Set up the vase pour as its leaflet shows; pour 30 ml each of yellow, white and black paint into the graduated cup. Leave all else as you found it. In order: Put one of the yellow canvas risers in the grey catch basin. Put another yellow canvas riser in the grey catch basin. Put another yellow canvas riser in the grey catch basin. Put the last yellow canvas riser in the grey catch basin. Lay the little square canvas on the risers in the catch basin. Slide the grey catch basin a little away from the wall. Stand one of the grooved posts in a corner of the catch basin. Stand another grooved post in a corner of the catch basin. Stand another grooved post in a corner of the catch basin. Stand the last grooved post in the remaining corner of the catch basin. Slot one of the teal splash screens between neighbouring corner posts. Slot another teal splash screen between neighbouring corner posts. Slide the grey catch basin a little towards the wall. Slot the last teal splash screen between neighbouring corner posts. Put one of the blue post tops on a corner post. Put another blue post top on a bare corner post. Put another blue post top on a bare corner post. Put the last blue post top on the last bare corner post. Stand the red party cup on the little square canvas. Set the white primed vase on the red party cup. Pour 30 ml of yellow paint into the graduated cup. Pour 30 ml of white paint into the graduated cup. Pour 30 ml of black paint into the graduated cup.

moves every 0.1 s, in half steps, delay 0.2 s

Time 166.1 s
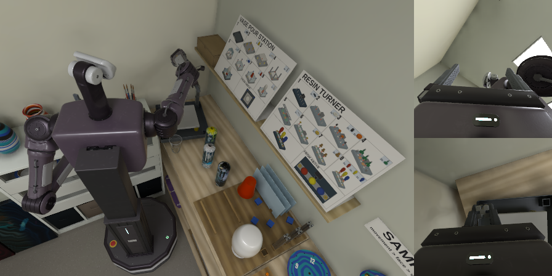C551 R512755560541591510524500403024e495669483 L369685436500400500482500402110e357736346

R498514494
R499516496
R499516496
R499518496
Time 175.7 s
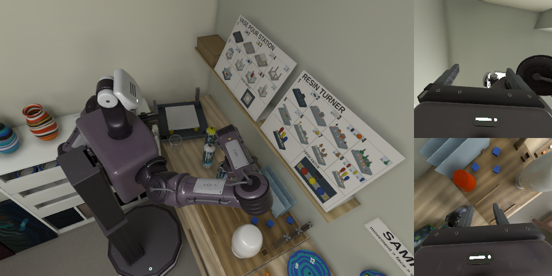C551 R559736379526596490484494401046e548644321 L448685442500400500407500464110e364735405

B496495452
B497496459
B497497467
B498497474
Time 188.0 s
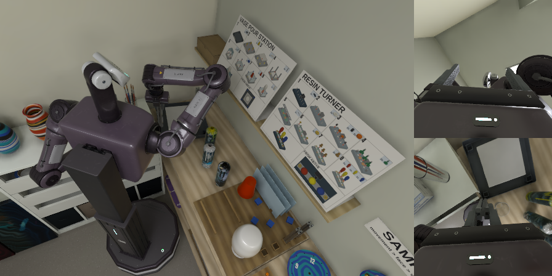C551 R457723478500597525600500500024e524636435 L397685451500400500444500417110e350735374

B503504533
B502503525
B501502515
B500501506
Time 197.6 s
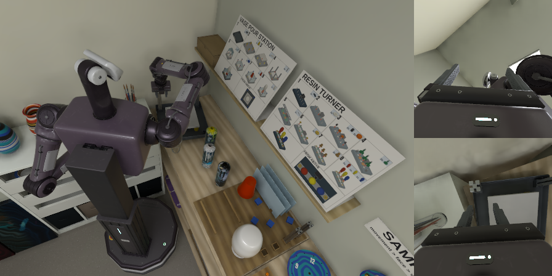C551 R455749531495596528598499521046e509655464 L384685448500400500458500409110e350735364

R559448437509510499500
R549456447506508498500
R534470462504506499500
R522480475
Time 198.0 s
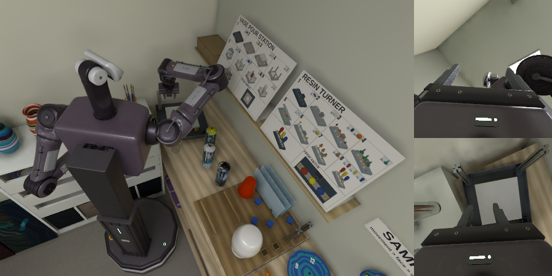C551 R469737516498593536599498512046e527648449 L385685448500400500458500409110e350735364

R509490489500502500500
hold
hold
hold
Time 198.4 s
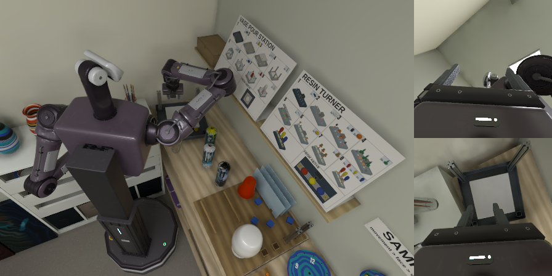C551 R475732510499592539600497509046e533646443 L385685448500400500458500409110e350735364

hold
R501498497
B500500498
B499499491
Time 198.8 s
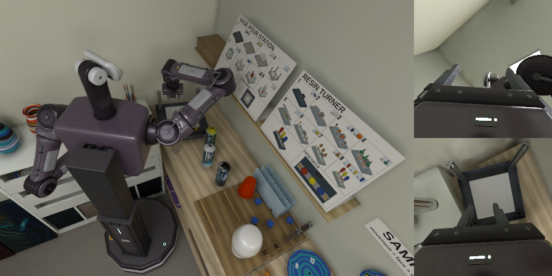C551 R475732510499592538600497509046e533646443 L385685448500400500458500409110e350735364

B498497482
B498496472
B497495463
B496494454
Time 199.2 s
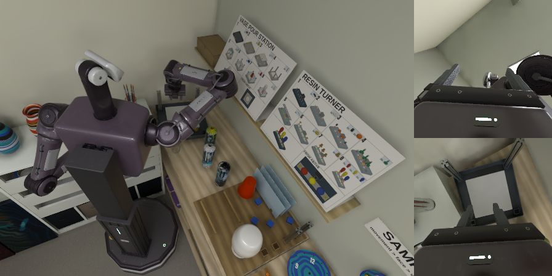C551 R480732508501592538600497505046e535646439 L387685449500400500454500411110e350735366

B495493447
B495492441
B494491435
B493491429
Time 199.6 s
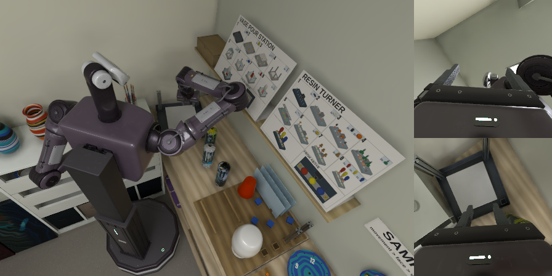C551 R500732496506592538599497490046e544646422 L400685452500400500442500419110e350735374

B493491426
B493490423
B493490421
B493490421
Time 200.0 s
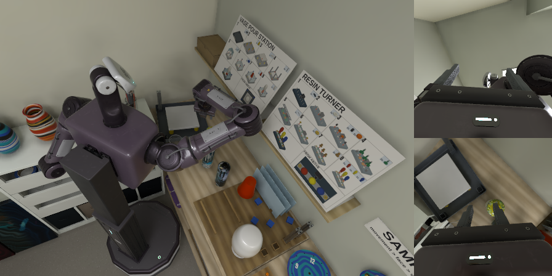C551 R526732473514592536595497469046e552646392 L419685452500400500425500434110e353735387

B493490422
B493490424
B493490427
L496500499 B493491431
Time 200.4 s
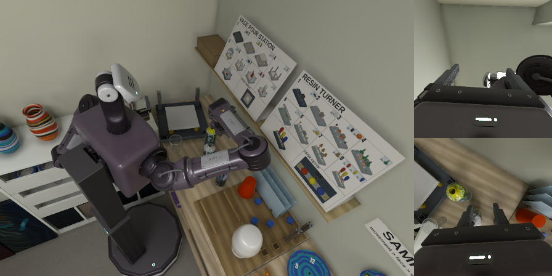C551 R549732442522592531584497446046e554646357 L439685447500400500411500454110e360735400

B494492437
B495493443
B496493450
B496494458
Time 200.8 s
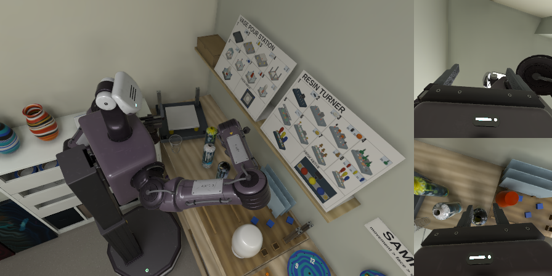C551 R561732411528592526572498430046e548646326 L455685439500400500404500473110e368735410

B497496467
B498497475
B499498485
B500499494
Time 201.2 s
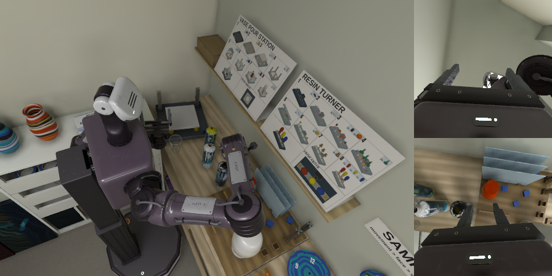C551 R565732393531592522563498422046e541646308 L463685433500400500401500485110e374735416

hold
hold
hold
hold
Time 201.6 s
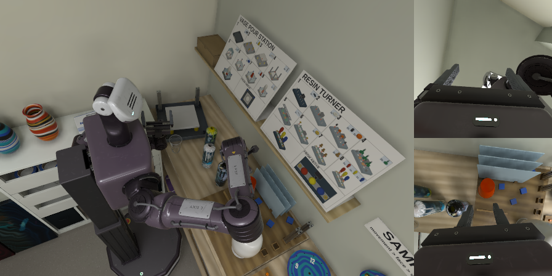C551 R566732390532592521561497421046e540646305 L465685433500400500401500487110e375735417

hold
R513504482502502498500
R531512461502504496500
R550518436504506496500
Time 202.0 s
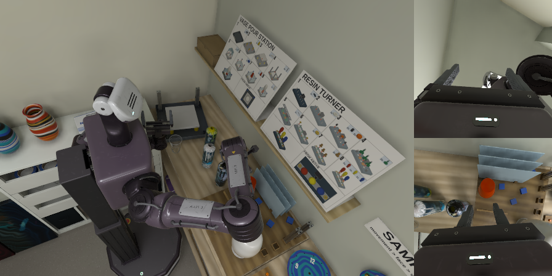C551 R566732390532592522561497421046e540646305 L464685433500400500401500487110e375735417

R565524418506506494500
R575526407506508492500e479558415
R575526405506510492500e475560423
R575526407506508492500e469562427
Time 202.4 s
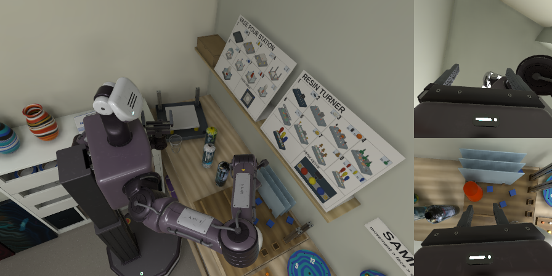C551 R578737375537590523557497418046e537653292 L464685433500400500401500487110e375735417

R575526409506508492500e468552439
R573528409506510492500
R573526409506508492500
R573526409506508492500
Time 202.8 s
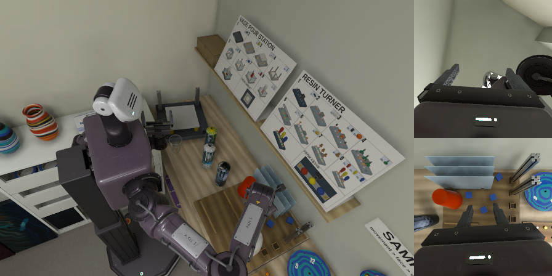C551 R596743354543587524551498414046e531666275 L464685432500400500401500487110e375735417

R573526411506508492500
R567524426506508494500
R558520444504506494500
R543516474
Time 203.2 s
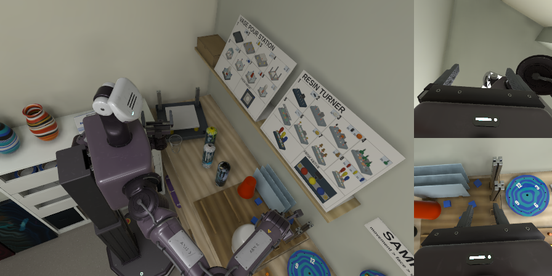C551 R613750334549583525546500411046e525672268 L464685432500400500401500487110e375735417

R526514499
R512506508
hold
hold
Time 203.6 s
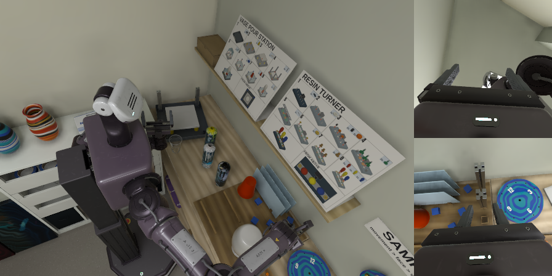C551 R622754329551582525545500410046e527673270 L465685433500400500401500487110e375735416

hold
hold
hold
R498498504
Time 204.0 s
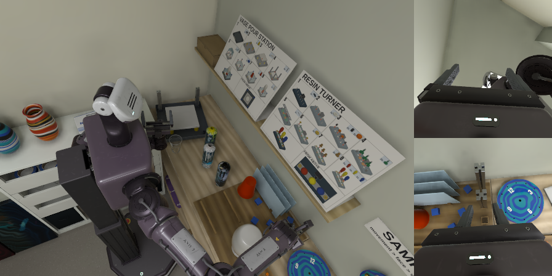C551 R622754329551582525544500410046e527673270 L464685432500400500401500487110e375735417

R496498506
R496496504
hold
hold
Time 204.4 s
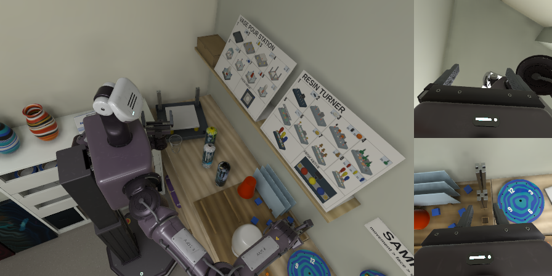C551 R622754330551582525544500410046e528673271 L465685433500400500401500487110e375735417

hold
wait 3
R508504506502502500500
R518512509
R524516513
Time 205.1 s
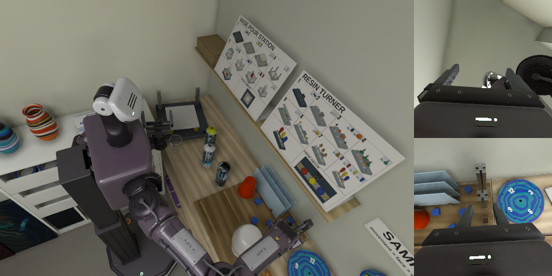C551 R622754330551582525544500410046e528673271 L464685432500400500401500487110e375735417

R526516513
R520512511
R512508510
R504502506
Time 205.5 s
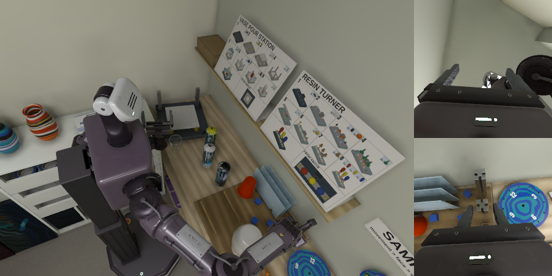C551 R628758332551582526544501410046e532673276 L465685433500400500401500487110e375735417

hold
hold
R498498500500500498460
R498498500500500498460
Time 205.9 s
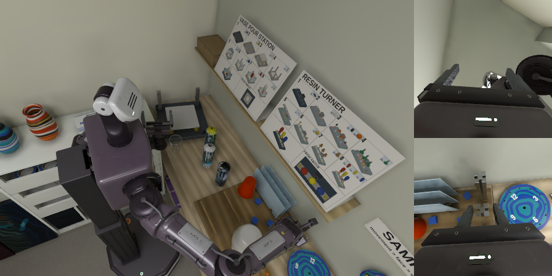C551 R629759333551582526543501410046e534674278 L464685432500400500401500487110e375735417

R496498500500500500460
hold
hold
R498496500500500500465
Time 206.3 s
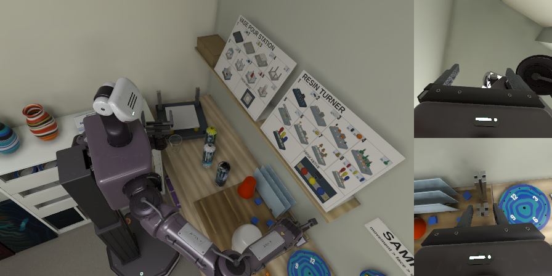C551 R629759333552582526544501410042e534674278 L465685433500400500401500487110e375735417

hold
hold
R496498502
hold
hold
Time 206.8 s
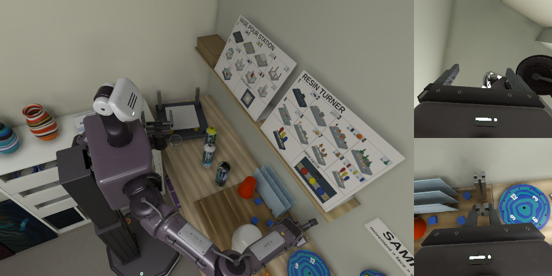C551 R630759333552582526543501410024e534674278 L465685433500400500401500487110e375735417

hold
hold
R498484500
R498470500
R496462502
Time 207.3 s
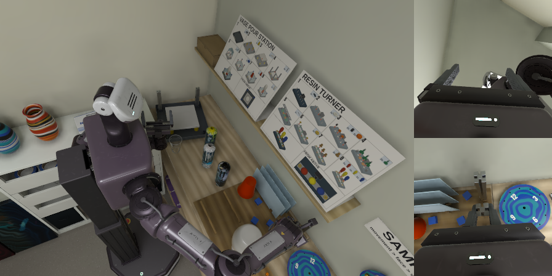C551 R629759333552582525544501410024e534674278 L465685433500400500401500487110e375735417

R496462500
R498464500
R494470502
R476472509498498500500
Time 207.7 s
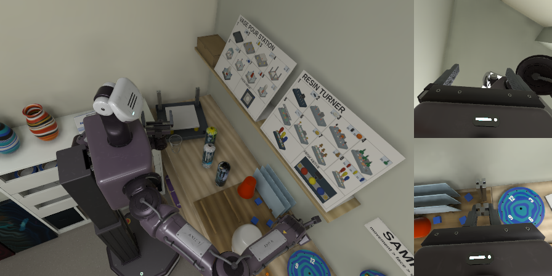C551 R630751333552582526543501410024e533672277 L464685433500400500401500487110e375735417

R455470516498496500500
R427458527500492498500
R407446537500488498500
R404436548498484500500
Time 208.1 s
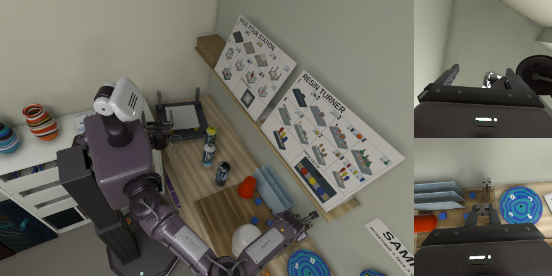C551 R623745335551582526545500411024e530671274 L465685433500400500401500487110e375735417

R410430557498482502500
R418426567500480502500
R427424575500480502500e506474510
R431422579500478502500e515462521
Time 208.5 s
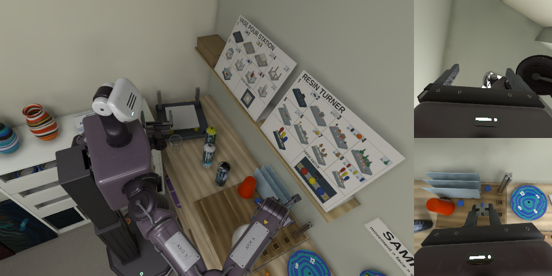C551 R603731346548582532556499417024e523671267 L464685432500400500401500487110e375735416

R431422581500478502500
R429424581500478500500
R431430581500480500500
R437442574502484500500
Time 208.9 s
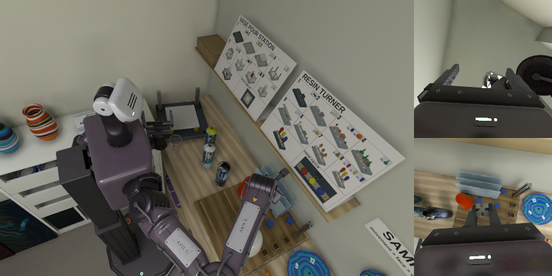C551 R588714363541582539569500427024e525665270 L465685433500400500401500487110e376735417

R446454564502486500500
R460466546502490500500
R475478529502494500500
R486488513
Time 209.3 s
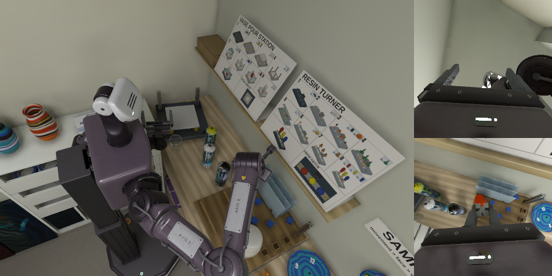C551 R576703378537582544577500436024e530657277 L464685433500400500401500487110e375735417

hold
R496498500
hold
B500500501
